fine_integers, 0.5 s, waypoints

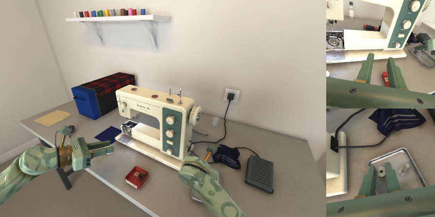R 611 0 47, 68 -15 -72, -21 -98 0, 18. L 510 352 157, 79 -55 -27, -57 -82 0, 27. Base. Head 19 29. Camera 190 29 551, 83 28 -49, 32 -95 0
61052,-38,4664,28206,-3035,11385,1822,51042,35163,15693,21461,-6638,16304,2696,0,0,0,3234,5145

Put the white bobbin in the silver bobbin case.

61122,-103,4146,28247,-3107,11478,1576,51024,35189,15673,21458,-6640,16306,2696,-3,-5,0,3236,5145
